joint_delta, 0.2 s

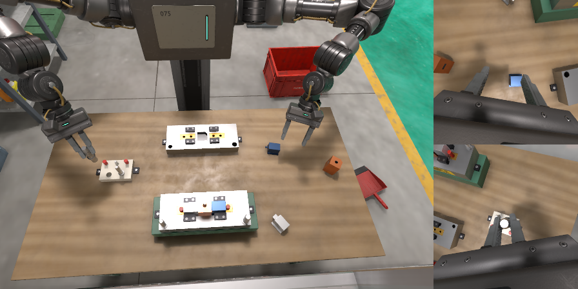R joints -41 136 36 114 -36 7 -52, 573 -302 202, 44 25 -87, 49 -87 0, 17. L joints 119 67 -121 123 -55 -8 -59, 515 368 122, 46 -20 -87, -40 -92 0, 64. Torso joints 697. Camera 926 38 836, -49 7 -87, 7 100 3

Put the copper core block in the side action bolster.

R499499499500501498499483 L506551496404507586322500 T501
